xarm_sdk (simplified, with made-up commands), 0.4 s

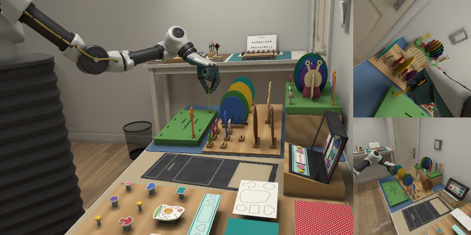R 582 -406 97, -14 -22 -96, 62 -78 9, 0, tips 14 40 124, 23 50 125, 8 53 125, -10 43 56, -22 42 50. Base. Camera -134 -1306 383, 51 80 -31, 83 -56 -9
arm.set_servo_cartesian([582.3, -405.8, 97.5, 174.8, 14.6, 37.3])
arm.set_gripper_position(0)
arm.move_thumb(14.3, 40.2, 123.7)
arm.move_index(23.0, 50.4, 124.8)
arm.move_middle(8.2, 52.9, 125.1)
arm.move_ring(-9.9, 43.4, 55.5)
arm.move_little(-21.9, 41.8, 50.4)
base.move(0.0, 0.0, 0.0)

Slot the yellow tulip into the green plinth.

arm.set_servo_cartesian([578.0, -409.2, 93.8, 174.9, 11.0, 37.8])
arm.move_thumb(20.3, 68.0, 110.7)
arm.move_index(19.1, 34.8, 116.4)
arm.move_middle(5.2, 39.3, 117.1)
arm.move_ring(-10.0, 43.6, 55.3)
arm.move_little(-21.2, 40.9, 50.9)
base.move(0.0, -0.1, 0.0)
